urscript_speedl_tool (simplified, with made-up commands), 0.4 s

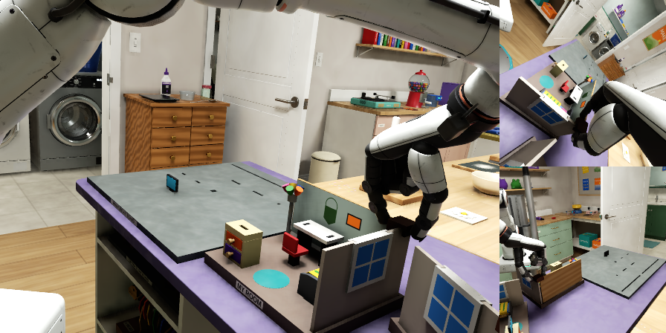R 251 227 608, 19 97 16, -59 -2 81, 22, tips 21 36 177, 22 96 178, 9 62 92, -15 60 82, -31 58 74. Base. Camera 378, 2 26 96, 100 -10 0

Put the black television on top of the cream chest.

speedl(in_tool([-0.003, -0.001, -0.012, 0.00, 0.00, 0.00]), a=5)
rq_move(210)
set_thumb([0.000, 0.000, 0.000])
set_index([0.000, 0.000, 0.000])
set_middle([-0.002, 0.003, 0.023])
set_ring([0.000, -0.002, 0.016])
set_little([-0.001, 0.000, 0.011])
set_base([0.000, 0.000, 0.000])
